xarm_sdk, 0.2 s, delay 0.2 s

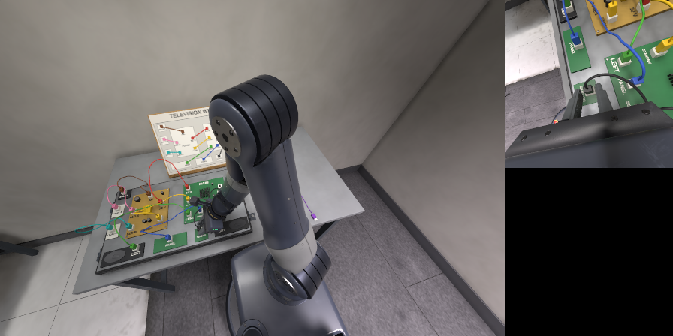R 284 264 81, -1 60 -80, 100 -1 -1, 27. Base. Head -15 51. Camera 14 134 722, 61 -16 -78, -26 -97 0
arm.set_servo_cartesian([283.7, 263.7, 81.1, -179.2, -36.6, 89.2])
arm.set_gripper_position(206)
base.move(0.0, 0.0, 0.0)
head.move(-15.0, 50.9)

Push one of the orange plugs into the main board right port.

arm.set_servo_cartesian([284.4, 249.5, 106.6, -179.2, -36.5, 89.1])
arm.set_gripper_position(229)
base.move(0.0, -0.1, 0.0)
head.move(-14.9, 50.9)
